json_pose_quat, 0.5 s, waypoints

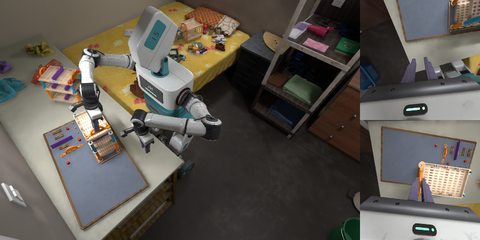R 507 -20 321, 17 -3 -99, -17 -99 0, 9. L 380 220 262, 0 0 -100, -15 -99 0, 27. Base. Camera 650 701 1218, -44 -41 -80, -70 71 3
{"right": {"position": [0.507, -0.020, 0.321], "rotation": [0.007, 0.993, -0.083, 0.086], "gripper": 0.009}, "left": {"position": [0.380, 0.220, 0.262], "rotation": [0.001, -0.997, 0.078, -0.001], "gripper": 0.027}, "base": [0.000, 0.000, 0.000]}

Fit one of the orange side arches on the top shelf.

{"right": {"position": [0.507, -0.020, 0.292], "rotation": [0.007, 0.993, -0.082, 0.086], "gripper": 0.000}}
